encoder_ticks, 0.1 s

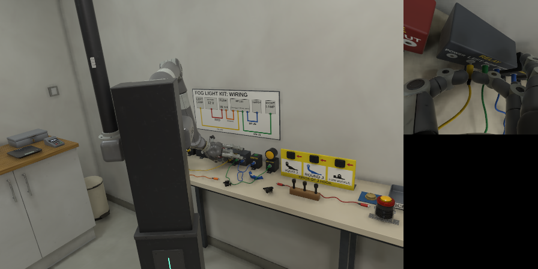R joints -2 76 -9 103 72 -50 65, 589 -247 42, 36 -69 -63, -45 -72 53, 4, tips 0 -16 159, 30 95 176, 0 11 160, -30 94 176. Torso joints 983. Base. Camera -985 -242 733, 95 9 -31, 6 -99 -10
2027,2916,1942,3221,2862,1481,2789,4,0,-16,159,30,95,176,0,11,160,-30,94,176,983,0,0,2048

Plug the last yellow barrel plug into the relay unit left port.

2029,2915,1940,3217,2862,1485,2783,0,0,1,147,30,95,176,0,-13,143,-30,94,176,983,0,0,2048
